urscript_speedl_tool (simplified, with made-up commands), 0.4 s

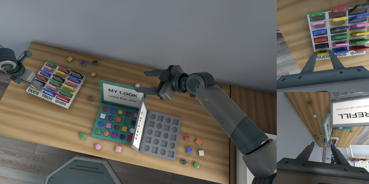R 71 695 328, -63 70 34, -47 0 -88, 74. L -478 925 391, 0 100 -1, 93 0 -37, 53. Camera 978, 7 93 37, 100 -7 0

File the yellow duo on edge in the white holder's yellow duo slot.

right: speedl(in_tool([0.000, 0.000, 0.000, 0.00, 0.00, 0.00]), a=5)
right: rq_move(108)
left: speedl(in_tool([-0.001, -0.002, -0.028, 0.00, 0.00, 0.00]), a=5)
left: rq_move(149)
